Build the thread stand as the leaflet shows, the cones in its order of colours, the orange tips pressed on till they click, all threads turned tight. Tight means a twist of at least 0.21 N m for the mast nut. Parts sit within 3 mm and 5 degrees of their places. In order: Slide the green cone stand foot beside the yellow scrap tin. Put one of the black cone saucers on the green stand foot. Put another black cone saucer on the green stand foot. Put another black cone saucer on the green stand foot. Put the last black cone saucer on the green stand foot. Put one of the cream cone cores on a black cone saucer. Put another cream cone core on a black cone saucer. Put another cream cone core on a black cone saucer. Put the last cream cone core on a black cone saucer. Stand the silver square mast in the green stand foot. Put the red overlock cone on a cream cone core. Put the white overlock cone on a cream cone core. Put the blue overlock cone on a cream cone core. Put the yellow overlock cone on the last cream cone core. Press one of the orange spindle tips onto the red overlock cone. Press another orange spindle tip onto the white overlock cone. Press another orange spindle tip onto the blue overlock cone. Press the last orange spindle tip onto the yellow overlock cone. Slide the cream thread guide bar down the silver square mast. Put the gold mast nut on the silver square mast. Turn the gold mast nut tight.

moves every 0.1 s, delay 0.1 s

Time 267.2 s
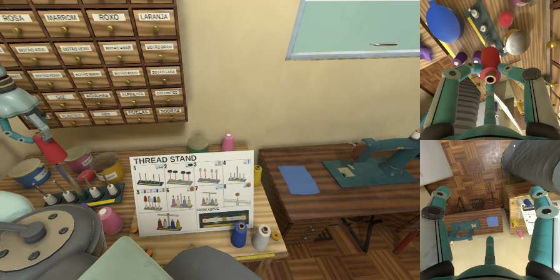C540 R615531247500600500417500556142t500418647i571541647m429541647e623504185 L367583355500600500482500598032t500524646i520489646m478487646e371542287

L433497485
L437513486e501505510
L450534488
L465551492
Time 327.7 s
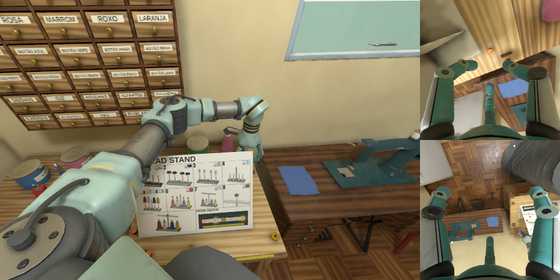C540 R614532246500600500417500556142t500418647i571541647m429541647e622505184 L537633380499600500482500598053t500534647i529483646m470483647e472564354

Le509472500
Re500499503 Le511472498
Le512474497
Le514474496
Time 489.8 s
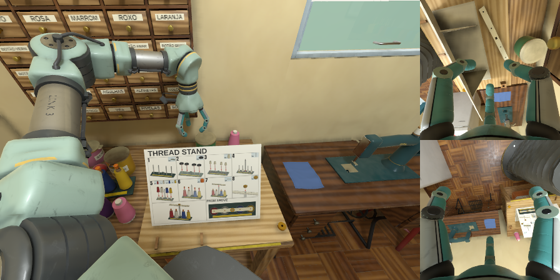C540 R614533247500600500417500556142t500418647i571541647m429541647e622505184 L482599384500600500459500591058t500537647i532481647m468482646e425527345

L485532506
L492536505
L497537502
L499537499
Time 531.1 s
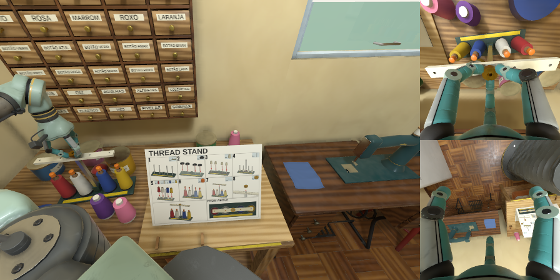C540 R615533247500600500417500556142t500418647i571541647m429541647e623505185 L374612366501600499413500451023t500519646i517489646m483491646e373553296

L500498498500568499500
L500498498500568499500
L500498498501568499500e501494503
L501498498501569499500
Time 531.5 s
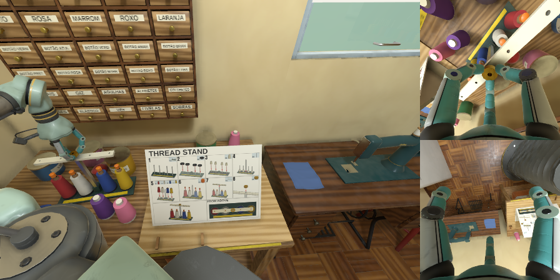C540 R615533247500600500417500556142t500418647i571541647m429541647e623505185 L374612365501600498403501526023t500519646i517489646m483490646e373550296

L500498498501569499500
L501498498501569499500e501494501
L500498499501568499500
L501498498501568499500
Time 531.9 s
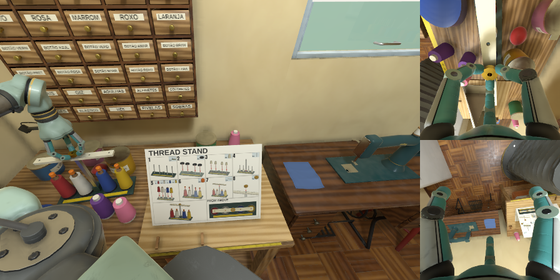C540 R615532247500600500417500556142t500418647i571541647m429541647e623505185 L375612365501600499449502586023t500519646i517489646m483490646e373547296

L500498498501568499500e501495502
L500498498501569499500
L500498499501569499500
L500498498501569499500
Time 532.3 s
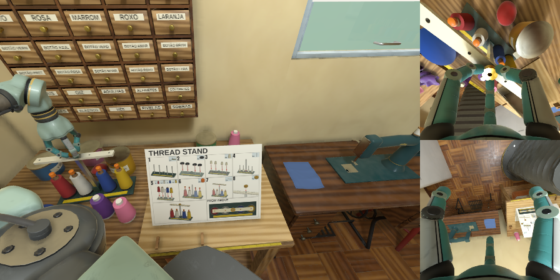C540 R615532247500600500417500556142t500418647i571541647m429541647e623505185 L374612365501600499523501597023t500519646i517489646m483490646e374546296

L501498498501569499500e501496502
L501498498501569499500
L501498498501568499500
L500498498501568499500
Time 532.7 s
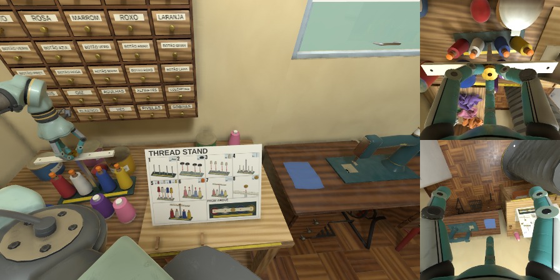C540 R615532247500600500417500556142t500418647i571541647m429541647e623505185 L375612365501600499584500554023t500519646i517489646m483490646e374544296

L500498498501568499500i485513490m517511490e501497501
L500498499501569499500
L501498499501569499500
L501498499501569500500
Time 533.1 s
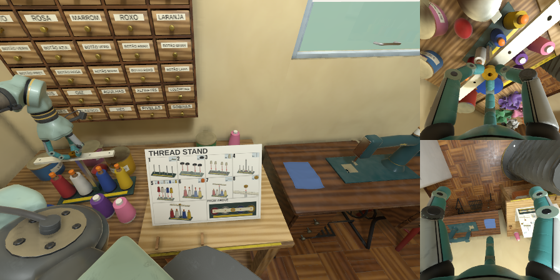C540 R615532247500600500417500556142t500418647i571541647m429541647e623505185 L374612365501600499598499480023t500519646i517490645m483491646e374542296

L501498498501565500500e501497502
L501498498500547500500
hold
L500498498500511500500t500490496i491509495m512507494
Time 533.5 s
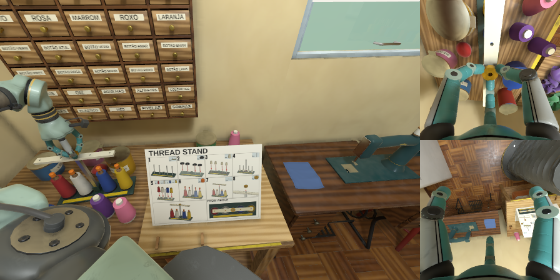C540 R615532247500600500417500556142t500418647i571541647m429541647e623505185 L375612365501600499566499425023t500519646i517490645m483491646e374541297

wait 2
Lm511508494
hold
Lt500494498i495505498m506504498
Lt500499500i499500500m501500500
Lt500501500i501499500m499499500
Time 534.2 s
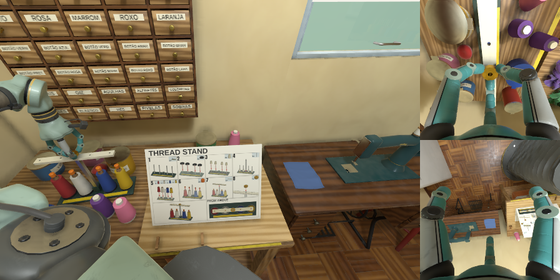C540 R615532247500600500417500556142t500418647i571541647m429541647e623505185 L374612365501600499561499421025t500521647i518490646m483491647e374541297

Lt500503500i502499500m498499500
Lt500504499i503499499m497498499
Lt500507500i506497500m493496500
Li506497500m494496500
Li504498500
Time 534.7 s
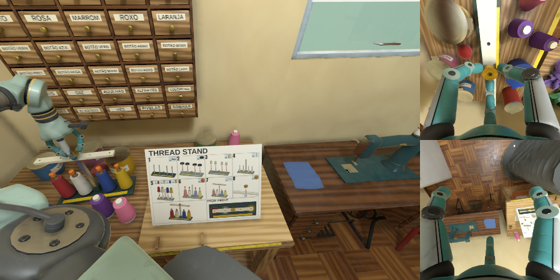C540 R615532247500600500417500556142t500418647i571541647m429541647e623505185 L374612365501600499561499421032t500525646i521488646m479489646e374541297

Li502499500
hold
L500498499500495500500i500499501
L500497499500488500500
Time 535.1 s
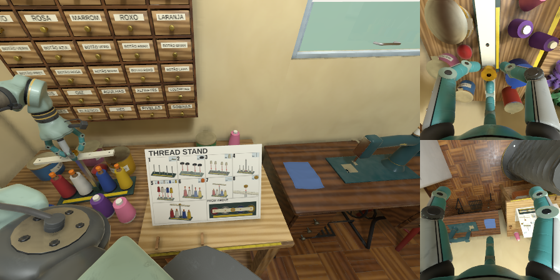C540 R615532247500600500417500556142t500418647i571541647m429541647e623505185 L374612365501600499562499422042t500529647i525486646m475486646e374541297

L500496499500474500500
L500497499500457500500
L500497499500443500500e499505500
L500498498500436501500
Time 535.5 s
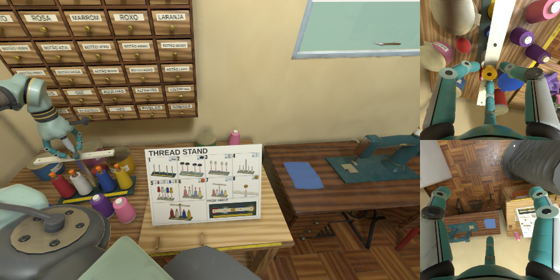C540 R615532247500600500417500556142t500418647i571541647m429541647e623505185 L374612366501600499583499445042t500529647i525485647m475486646e374541297

L501498499499433501500
L501499498499432501500e499508500
L501499499499431501500
L500498498500431501500
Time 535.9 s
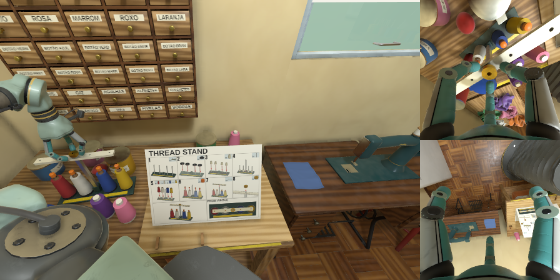C540 R615533247500600500417500556142t500418647i571541647m429541647e623505185 L374612366501600499599499516042t500529647i525485647m475486646e374542297

L500498499500431501500
L500498498500431501500e499506500
L500498498499432501500
L501498498499432501500
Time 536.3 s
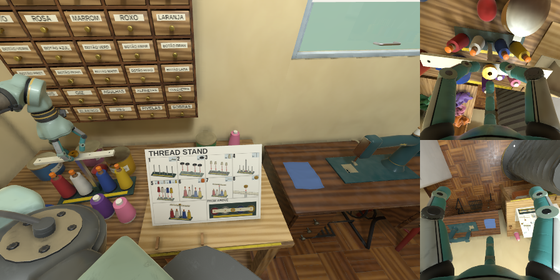C540 R615533247500600500417500556142t500418647i571541647m429541647e623505185 L374612366501600499559500581042t500529647i525485647m475486646e374544296

L500498499499432501500e500507501
L500498499500431501500
L500499499500431501500
L500499498500431501500e499508500
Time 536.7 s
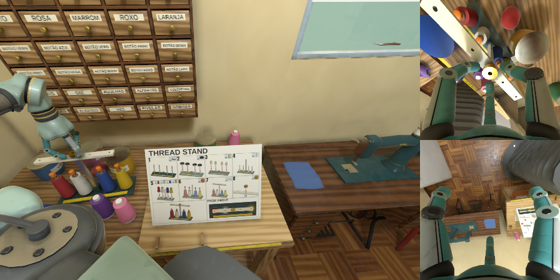C540 R615532247500600500417500556142t500418647i571541647m429541647e623505185 L374611366501600499486501599042t500529647i525485647m475486646e374546296

L500498498499431501500
L501498498500432501500
L501498498499432500500e500507502
L501499498500432501500
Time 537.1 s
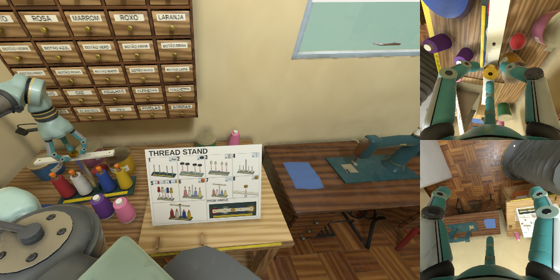C540 R615533247500600500417500556142t500418647i571541647m429541647e623505185 L374612366501600499421501561042t500529647i525485647m475486646e373548296

L500498499499431501500e500510500
L500498499499431501500
L500498499499431501500
L500498499500431501500
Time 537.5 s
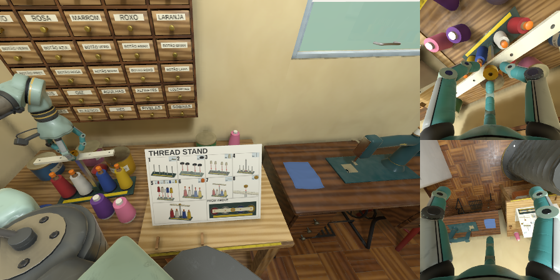C540 R615532247500600500417500556142t500418647i571541647m429541647e623505185 L374611366501600499401501489042t500529647i525485647m475486646e373551296

L501499498500431501500e499510501
L501499498500432501500
L500499498500432500500
L500499498499432500500
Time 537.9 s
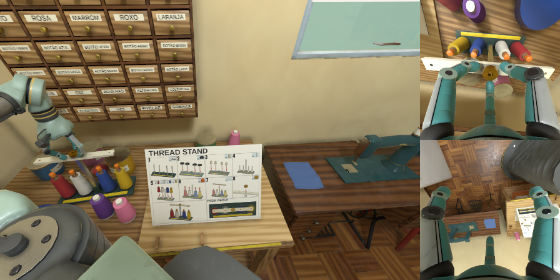C540 R615532247500600500417500556142t500418647i571541647m429541647e623505185 L374612366501600499437500423042t500529647i525485647m475486646e373553296

Re500500500 L500499499499431500500e501510502
L500499499499431501500
L501499499500443501500
L500499498500463501500
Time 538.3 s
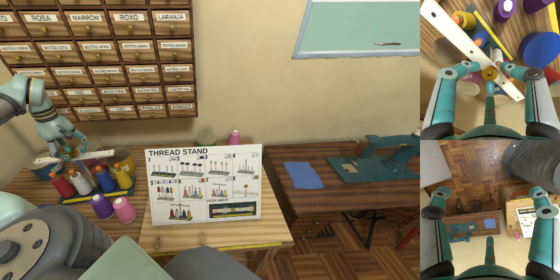C540 R615532247500600500417500556142t500418647i571541647m429541647e623505185 L374612366501600499508499400042t500529647i525485647m475486646e373556296

hold
L500498498
hold
hold
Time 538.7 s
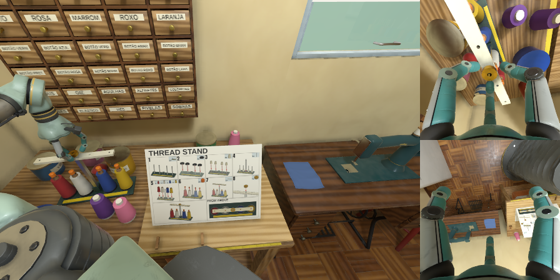C540 R615532247500600500417500556142t500418647i571541647m429541647e623505185 L374612366501600499531499405042t500529647i525485647m475486646e373557296

Lt500496500i496503500m503502500
Lt500495500i495503500m504502500
Lt500495500i495503500m504502500
Lt500495500i495503500m504502500
Lt500495500i495503500m504502500
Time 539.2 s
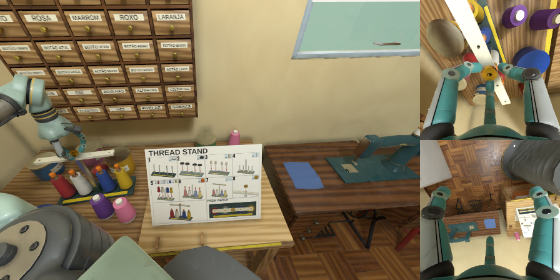C540 R615532247500600500417500556142t500418647i571541647m429541647e623505185 L374612366501600499531499405032t500524647i521488647m479487646e373557296

Lt500495500i495503500m504502500
Lt500495500i495503500m504503500
Lt500497499i496503498m503502499
Lt500492496i489507494m510506495
Lt500487493i482511489m517510490
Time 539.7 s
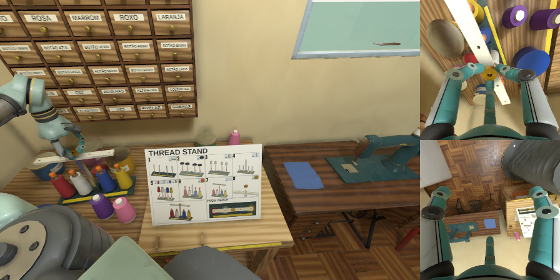C540 R615532247500600500417500556142t500418647i571541647m429541647e623505185 L374612366501600499531499405025t500520647i517490648m481489647e373557296

L501499499500501500500t500485492i480511488m519511489
L501498499500508500500
L501498498500518500500t500490495i487507493m513507493
L501498498501535499500t500491496
